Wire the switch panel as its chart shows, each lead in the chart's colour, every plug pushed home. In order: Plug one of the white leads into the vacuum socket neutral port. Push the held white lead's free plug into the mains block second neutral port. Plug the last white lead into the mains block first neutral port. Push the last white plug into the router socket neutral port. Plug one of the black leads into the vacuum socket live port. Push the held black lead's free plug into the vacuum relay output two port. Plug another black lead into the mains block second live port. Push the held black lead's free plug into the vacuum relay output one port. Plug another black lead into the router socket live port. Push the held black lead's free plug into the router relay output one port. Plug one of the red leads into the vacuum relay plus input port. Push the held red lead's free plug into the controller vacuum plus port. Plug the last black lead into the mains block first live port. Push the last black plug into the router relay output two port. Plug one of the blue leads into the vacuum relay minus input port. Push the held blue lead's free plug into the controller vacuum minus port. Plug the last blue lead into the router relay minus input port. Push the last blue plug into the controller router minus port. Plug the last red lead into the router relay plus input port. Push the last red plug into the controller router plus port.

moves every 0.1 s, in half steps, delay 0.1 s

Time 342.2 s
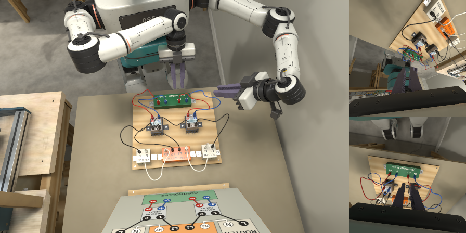C565 R501693373504593464600499507018e439620354 L538675356443571541437494422015e586640402

R484400479503500500540e460456508 L525456502500500500540e481422509
R474414461503500500540e449460505 L513476499500500500540e485452505
R470432447501500502540e442468503 L504492499500500500540
R471454448500500500540e447470506 L502500499502500499540
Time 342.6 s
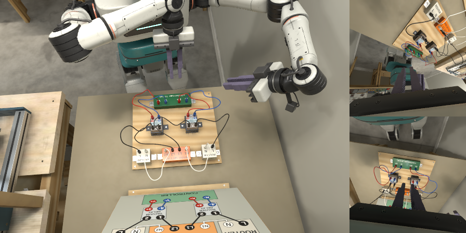C565 R497670367503594466600499507018e427609355 L543664356443571541437494422023e583625403

R479470460498500501540e461476507 L500502500502500499540
R488484476498502501540 L498500501500500500540
R495496491500502500540 L501500502500500500540
R499500498500500500540 L503500500500500500540
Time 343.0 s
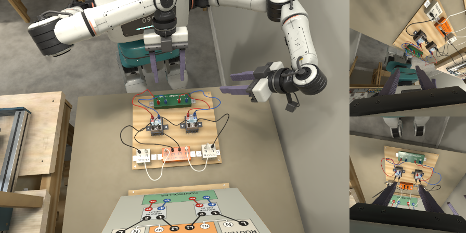C565 R493664360503594466600499507087e422606356 L543665356443571541437495422063e583624403

R500500500500500500522 L500500500500500500540
L500500500500500500525
hold
hold
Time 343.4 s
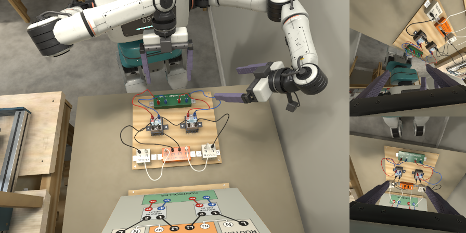C565 R493664360503594466600499507128e421607356 L544664357443571541437495422128e583625403

hold
hold
hold
hold
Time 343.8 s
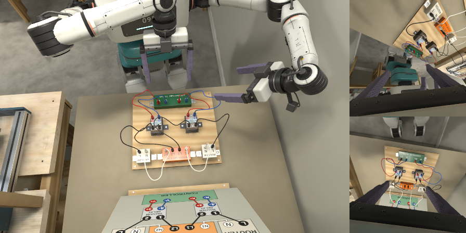C565 R493664360503594466600499507128e421607356 L544664357443571541437495422128e583625403

hold
hold
hold
hold
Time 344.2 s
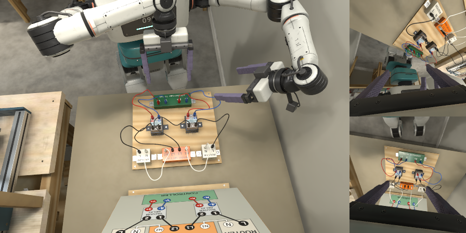C565 R493664360503594466600499507128e421607356 L544665357443571541437495422128e583625403

done
